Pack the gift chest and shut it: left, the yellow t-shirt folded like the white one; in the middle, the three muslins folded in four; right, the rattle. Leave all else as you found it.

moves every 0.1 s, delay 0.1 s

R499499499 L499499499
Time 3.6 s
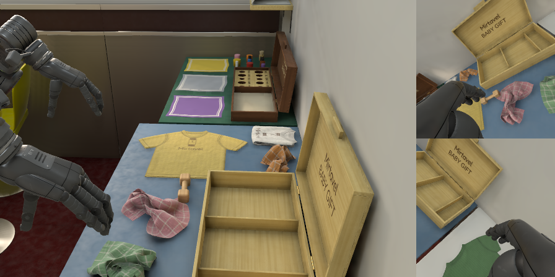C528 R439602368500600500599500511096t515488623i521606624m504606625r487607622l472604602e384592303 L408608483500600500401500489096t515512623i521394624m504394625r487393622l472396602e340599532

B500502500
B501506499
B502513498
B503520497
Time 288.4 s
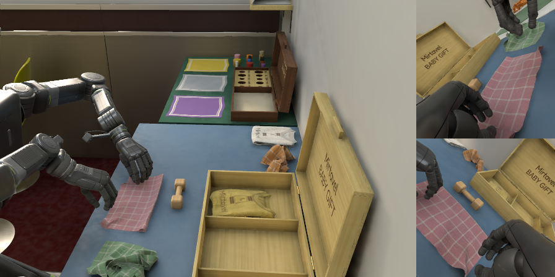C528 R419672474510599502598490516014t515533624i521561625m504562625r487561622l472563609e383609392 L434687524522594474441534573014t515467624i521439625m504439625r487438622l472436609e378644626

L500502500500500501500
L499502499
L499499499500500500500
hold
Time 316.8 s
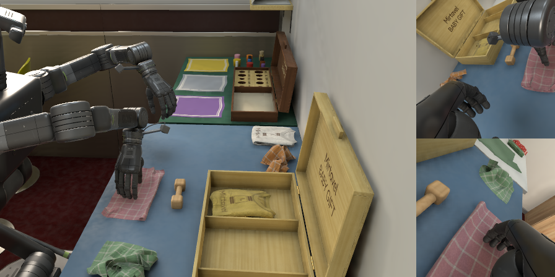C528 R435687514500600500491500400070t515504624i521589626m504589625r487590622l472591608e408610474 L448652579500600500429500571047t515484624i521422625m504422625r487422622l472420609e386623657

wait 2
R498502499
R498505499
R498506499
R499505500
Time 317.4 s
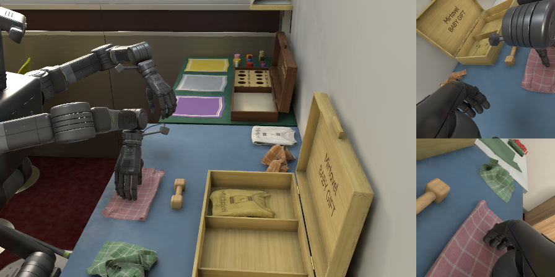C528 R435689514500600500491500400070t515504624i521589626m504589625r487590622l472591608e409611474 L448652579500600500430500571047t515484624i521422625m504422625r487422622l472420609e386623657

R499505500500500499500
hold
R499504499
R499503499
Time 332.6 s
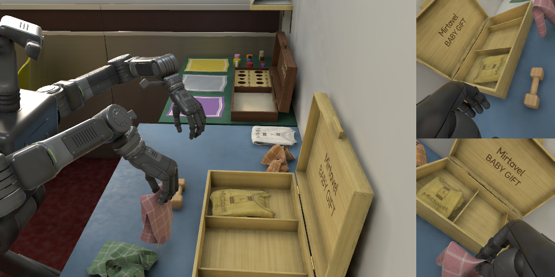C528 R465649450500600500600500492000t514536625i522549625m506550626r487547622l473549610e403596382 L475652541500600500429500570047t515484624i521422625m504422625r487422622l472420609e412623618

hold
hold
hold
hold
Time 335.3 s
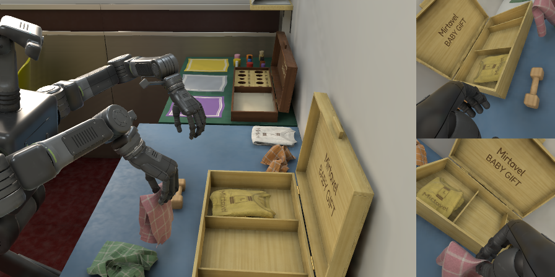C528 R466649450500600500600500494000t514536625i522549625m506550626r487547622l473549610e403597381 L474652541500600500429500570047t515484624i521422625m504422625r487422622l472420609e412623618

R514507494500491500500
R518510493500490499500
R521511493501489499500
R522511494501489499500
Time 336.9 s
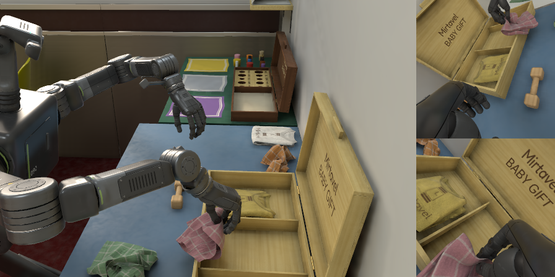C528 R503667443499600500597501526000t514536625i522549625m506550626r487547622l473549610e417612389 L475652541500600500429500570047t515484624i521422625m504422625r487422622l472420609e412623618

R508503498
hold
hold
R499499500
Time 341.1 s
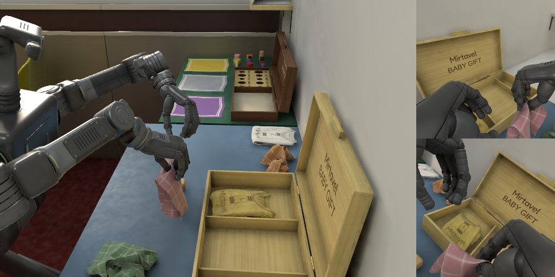C528 R471640464512598518596485521000t514536625i522549625m506550626r487547622l473549610e403600380 L471627492490582443409515538026t515474624i521433625m504433625r487432622l472430609e430617600

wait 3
L497500498500498500500t500502500i500498500m500498500r500499500l500498500
L495501496500496501500t500505500i500495500m500495500r500496500l500495500
L493504493500493501500t500504500
L491506490501492502500
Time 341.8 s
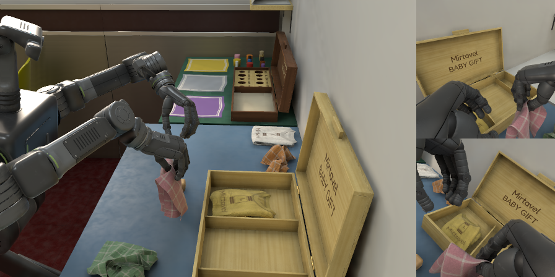C528 R471640464512598518597485521000t514536625i522549625m506550626r487547622l473549610e403600380 L471628491491582443407514535030t515476624i521431625m504431625r487430622l472428609e430616600

L490508488501491502500
L491510486501490502500
L491512485500492501500
L493512486500495501500
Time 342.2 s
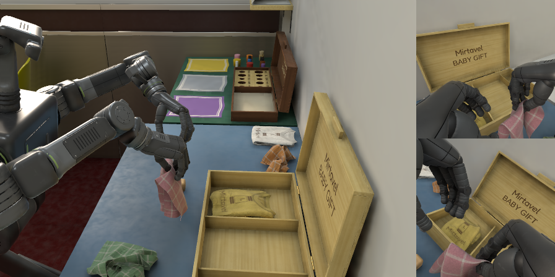C528 R471640464512598518597485521000t514536625i522549625m506550626r487547622l473549610e403600380 L467632486497582443403511521035t515478624i521428625m504428625r487428622l472425609e433614594

L496514488
L498514488
L498514490e505503492
L498511492
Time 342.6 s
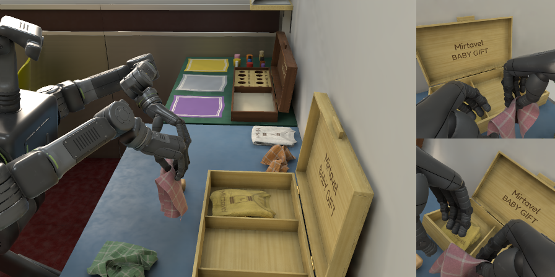C528 R471640464512598518597485521000t514536625i522549625m506550626r487547622l473549610e403600380 L466638481498582443402510518035t515478624i521428625m504428625r487428622l472425609e436616591

L498508495
L499506497
L499503498
hold
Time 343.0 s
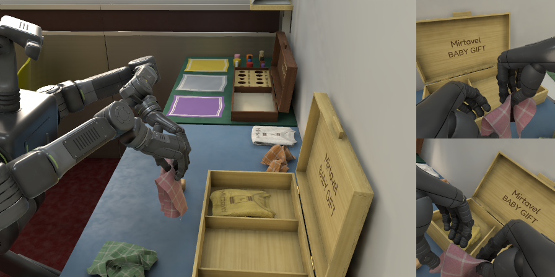C528 R471640464512598518597485521000t514536625i522549625m506550626r487547622l473549610e403600380 L466642478498582443402510518035t515478624i521428625m504428625r487428622l472425609e437617588

hold
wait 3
R499498502
hold
hold
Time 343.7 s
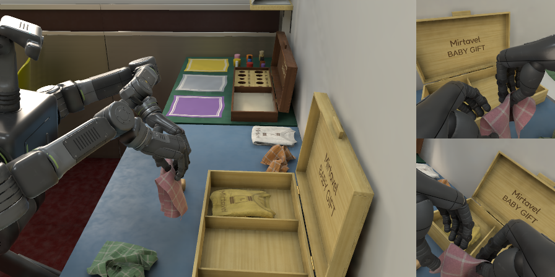C528 R471640464512598518597485521000t514536625i522549625m506550626r487547622l473549610e404599380 L466642478498582443402510518035t515478624i521428625m504428625r487428622l472425609e437617588

hold
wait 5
L499499499499501500500
L499500498499503500500
L499500497498504500500
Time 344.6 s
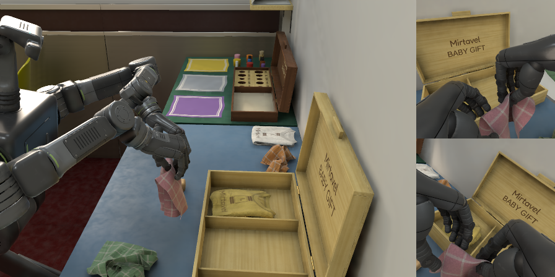C528 R471640464512598518597485521000t514536625i522549625m506550626r487547622l473549610e404599380 L466642477497582442402510519035t515478624i521428625m504428625r487428622l472425609e437617588

L499500497498503500500
L499500498499502500500
hold
hold
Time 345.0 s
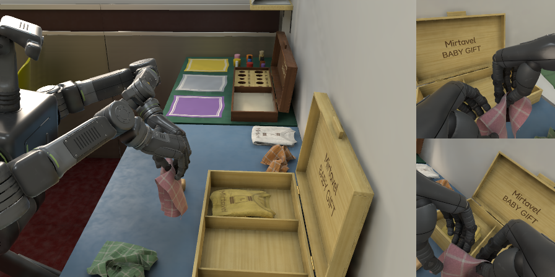C528 R471640464512598518597485521000t514536625i522549625m506550626r487547622l473549610e404599380 L466643476495581441403511523035t515478624i521428625m504428625r487428622l472425609e437619589

hold
Lt500494500i500504500m500505500r500505500l500505500
L500499500
L500499500500500501500t500494500i500504500m500505500r500506500l500505500
L500499500t500495500i500504500m500505500r500506500l500505500
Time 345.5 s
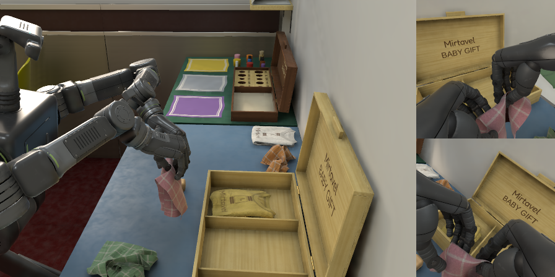C528 R471640464512598518597485521000t514536625i522549625m506550626r487547622l473549610e404599380 L466643476494581441403510523026t515473624i521431625m504432625r487432622l472430609e437619588

L501499501t500496500i500504500m500505500r500506500l500505500
Lt500496500i500504500m500505500r500506500l500506500
L501499501t500496500i500504500m500505500r500506500l501506500
Lt500496500i500504500m500505500r500506500l501506500
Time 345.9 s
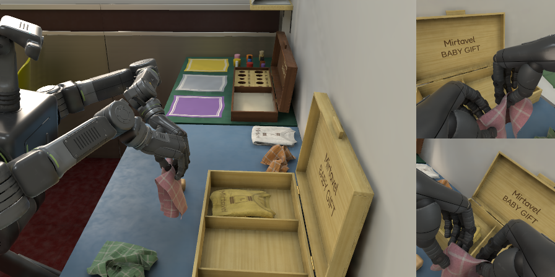C528 R471640464512598518597485521000t514536625i522549625m506550626r487547622l473549610e404599380 L467643476494581441403509523016t515468624i521436625m504438625r487440622l472437609e437619588

L500499500t500495500i500505500m500505500r500506500l500506500
L500499500t500495500i500505500m500505500r500506500l500505500
Lt500495500i500505500m500505500r500506500l500505500
Lt500495500i500505500m500506500r500506500l500506500
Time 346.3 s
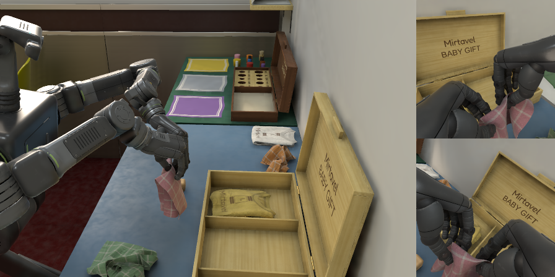C528 R471640464512598518597485521000t514536625i522549625m506550626r487547622l473549610e404599380 L467643476494581441403510523003t515462625i521442626m504445626r487449622l472445609e438619588

Lt500494500i500506500m500506500l500506500
Lt500493499i500507499m500506499
Li500508499m500505499
Lt500495498i500506498m500503498
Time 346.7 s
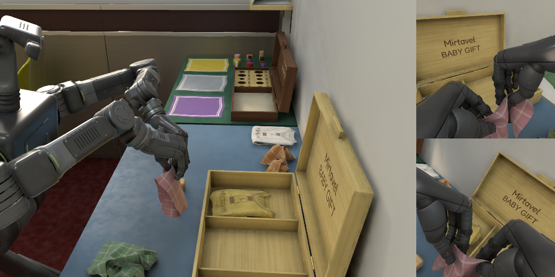C528 R471640464512598518597485521000t514536625i522549625m506550626r487547622l473549610e404599380 L467643476494581441403510523000t515462626i521444627m504449627r487452622l472450610e438619588

Lt501482494i499510496m501506497
Lt502470487i498516493m501509495
R499499500 Lt504462482i497521491m501512494
hold
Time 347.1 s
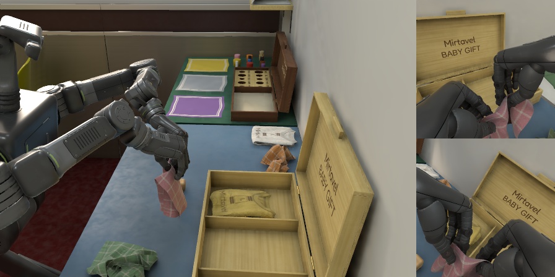C528 R471640464511598518597485521000t514536625i522549625m506550626r487547622l473549610e404599380 L467643476494581441403510523000t515461626i522445626m503449627r487453622l472451609e438619588

Lt504463482
Lt502463482
hold
hold
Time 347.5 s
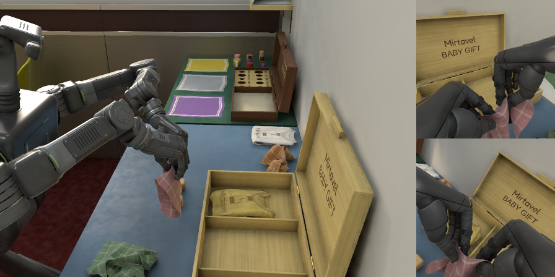C528 R471640464511598518597485521000t514536625i522549625m506550626r487547622l473549610e404599380 L467643476494581441403510523000t518457625i525445627m502453625r487453622l472451609e438619588

hold
hold
hold
hold
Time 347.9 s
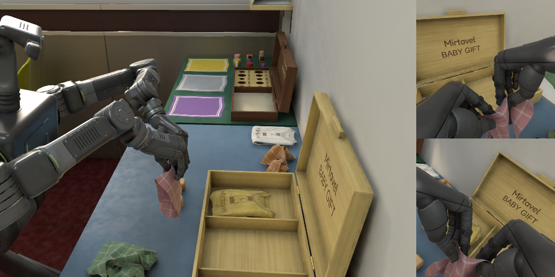C528 R471640464511598518597485521000t514536625i522549625m506550626r487547622l473549610e404599380 L467643476494581441403510523000t518457625i525445627m502453625r487453622l472451609e438619588

hold
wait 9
Rt504529488i497485493m499492496
Rt503522492i498488495m499494497
Rt503518494i498491496m499495497
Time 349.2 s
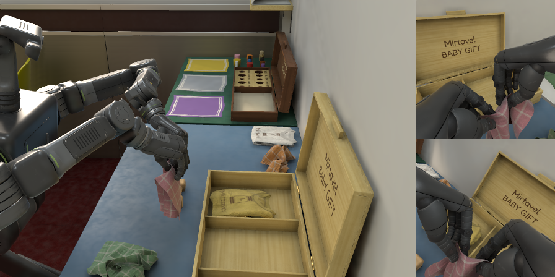C528 R471640464512598518597485521000t514536625i522548625m505550626r487547622l473549610e404599380 L467643476494581441403510523000t518457625i525445627m502453625r487453622l472451609e438619588

Rt502515496i497493497m500496498
Rt502513497i498495498
Rt502511497m501497499
Ri499496499
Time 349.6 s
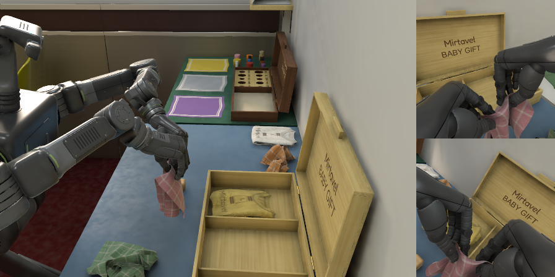C528 R471640464512598518597485521000t513535625i521547625m504550626r487547622l473549610e404599380 L467643476494581441403510523000t518457625i525445627m502453625r487453622l472451609e438619588

Rt502510498i499497499m500497499
Rt502509498
Rt502508498
hold
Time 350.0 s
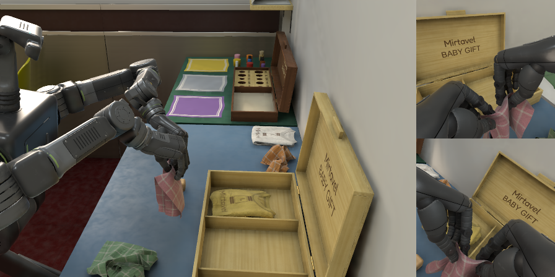C528 R471640464512598518597485521000t513535626i521549625m504550626r487547622l473549610e404599380 L467643476494581441403510523000t518457625i525445627m502453625r487453622l472451609e438619588

Ri499497499
R499499499500501500500
R498499497500503500500t502508498
R498498496500504500500m500498499
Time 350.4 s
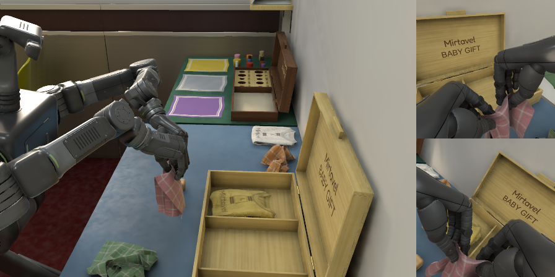C528 R471640464512598518597485521000t513535626i521549625m504550626r487547622l473549610e404599380 L467643476494581441403510523000t518457625i525445627m502453625r487453622l472451609e438619588

R499498496500504500500
R499498495500504500500e497496500
R499499495500503500500t501508498
R499498495500503500500
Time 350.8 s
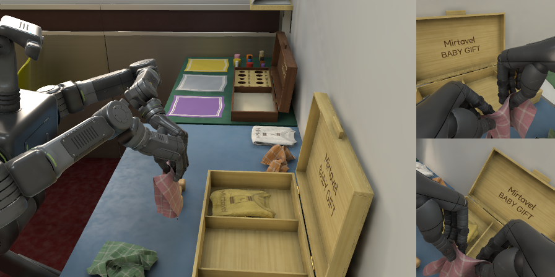C528 R471640462512598517598485515000t515534626i521549625m503550626r487547622l473549610e402598380 L467643476494580441403510523000t518457625i526444627m502453625r487453622l472451609e438619588

R499498495500504500500
hold
R499499498
hold
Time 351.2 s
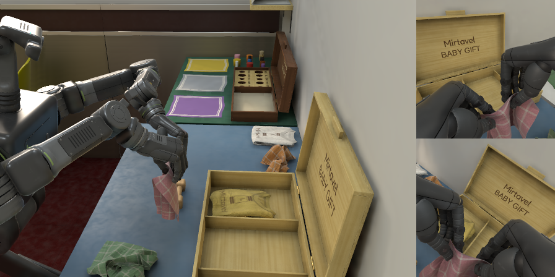C528 R471639461513598517598485511000t516534626i521549625m503550626r487547622l473549610e402598380 L467643476494580441403510523000t518456625i526444627m502453625r487453622l472451609e438619588

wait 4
Ri500497499
R500499498499501500500t499508498
R500499497
R499499497t499507498
R499499496500502500500
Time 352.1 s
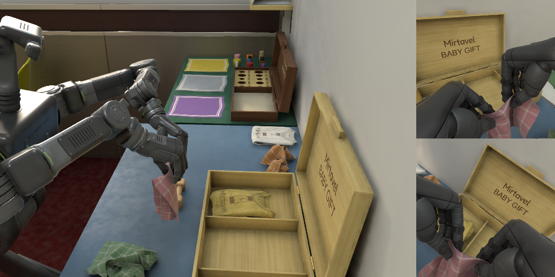C528 R471640460513598517598485510000t516534626i521549625m503550626r487547622l473549610e402598380 L467643476494580441403510523000t518456625i526443627m502453625r487453622l472451609e438619588

R499499496
R499499496499502500500
R499499497
R499499497499501500500
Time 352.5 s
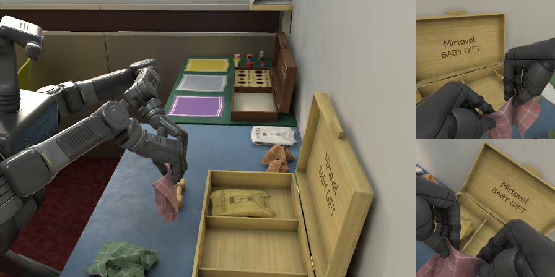C528 R471640459513598516599485508001t516534626i521549625m503550626r487547622l473549610e401598379 L467643476494581441403510523000t518456625i526444627m502453625r487453622l472451609e438619588

R499499496500501500500
R499499496500502500500
hold
hold
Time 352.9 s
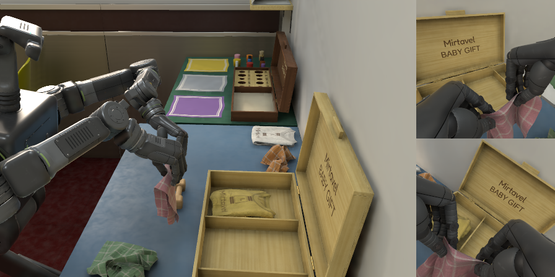C528 R471640458513598516599485506001t516534626i521549625m503550626r487547622l473549610e401598379 L467643476494581441403510523000t518456625i526443627m502453625r487453622l472451609e438619588

hold
hold
hold
hold
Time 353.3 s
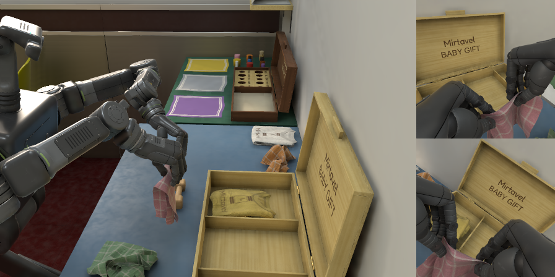C528 R471640458513598516599486506001t516534626i521549625m503550626r487547622l473549610e401598379 L467643476494580441403510523000t518456625i526443627m502453625r487453622l472451609e438619588

hold
R499499499
R499499497
R498499496
R498499495500501499500
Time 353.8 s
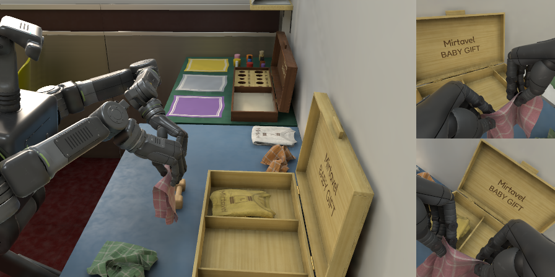C528 R470640457513598516599486506001t516534626i521549625m503550626r487547622l473549610e400598378 L467643476494580441403510523000t518456625i526443627m502453625r487453622l472451609e438619588

R498499495501501499500
R498500495
R498500495
R499500495500501500500
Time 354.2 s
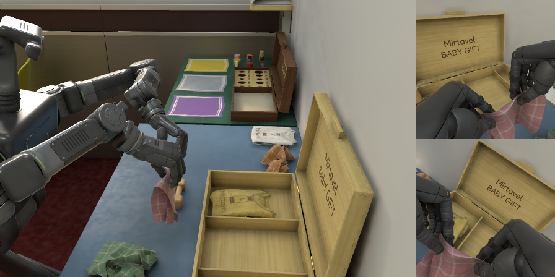C528 R470640455514598517599485505000t516534626i521549625m503550626r487547622l473549610e399599377 L467643476494580441403510523000t518456625i526443627m502453625r487453622l472451609e438619588

R499499495501501500500
R498500495
R498500494501501500500
R498500494
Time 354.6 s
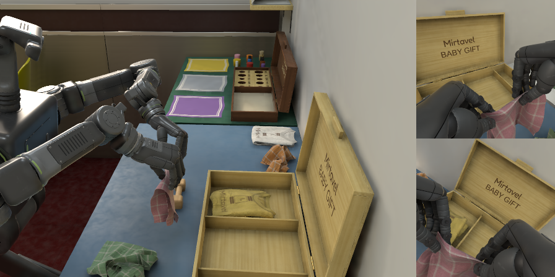C528 R470640454515597518599485504001t517534626i521549625m503550626r487547622l473549610e398600376 L467643476494580441403510523000t518456625i526443627m502453625r487453622l472451609e438619588

R498499495
R498499496
R498500495501501500500
R498500495
